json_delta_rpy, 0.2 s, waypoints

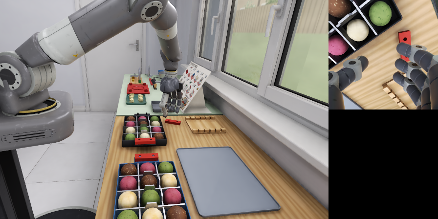R 601 149 100, 4 2 -100, 80 59 4, 47, tips 0 -39 176, 30 31 178, 0 31 178, -30 31 178. Base. Camera 182 -659 462, 40 84 -37, 91 -42 5

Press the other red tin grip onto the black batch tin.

{"arm": {"position": {"x": 37.9, "y": 31.8, "z": -5.6}, "rotation": {"roll": 0.2, "pitch": -0.4, "yaw": 10.9}, "grip": 0.15, "thumb": {"thumb_x": 0.0, "thumb_y": 12.6, "thumb_z": -3.1}, "index": {"index_x": 0.0, "index_y": -5.2, "index_z": -1.4}, "middle": {"middle_x": 0.0, "middle_y": -7.3, "middle_z": -1.8}, "ring": {"ring_x": 0.0, "ring_y": -5.1, "ring_z": -1.4}}, "base": {"forward": -0.8, "left": 0.0, "turn_left": 0.0}}
